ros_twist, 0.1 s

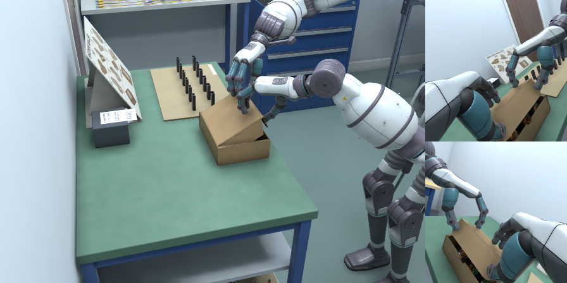R 680 -92 1022, 24 33 -91, 81 45 38, 47, tips 21 24 153, 34 92 154, 9 91 155. L 684 43 1022, 23 -34 -91, -82 44 -37, 48, tips 22 -23 153, 34 -92 154, 9 -92 154. Base. Camera 1107 1102 1656, -22 -81 -55, -96 26 0

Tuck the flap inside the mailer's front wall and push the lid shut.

right_twist: {linear: {x: 0.005, y: 0.018, z: -0.020}, angular: {x: -0.02, y: -0.48, z: 0.55}}
right_gripper: {position: 0.047}
right_thumb: {thumb_x: 0.000, thumb_y: 0.000, thumb_z: 0.000}
right_index: {index_x: 0.000, index_y: 0.000, index_z: 0.000}
right_middle: {middle_x: 0.000, middle_y: 0.000, middle_z: 0.000}
left_twist: {linear: {x: 0.001, y: -0.023, z: -0.027}, angular: {x: 0.00, y: -0.37, z: -0.53}}
left_gripper: {position: 0.045}
left_thumb: {thumb_x: 0.000, thumb_y: 0.000, thumb_z: 0.000}
left_index: {index_x: 0.000, index_y: 0.000, index_z: 0.000}
left_middle: {middle_x: 0.000, middle_y: 0.000, middle_z: 0.000}
cmd_vel: {linear: {x: 0.000, y: 0.000}, angular: {z: 0.00}}
